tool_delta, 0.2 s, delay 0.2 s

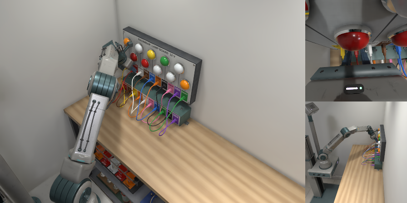R -108 794 1131, 39 82 42, 73 0 -68, 27. Base. Camera 960, 1 68 74, 100 -1 0

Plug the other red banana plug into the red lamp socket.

R494502470 B500500500
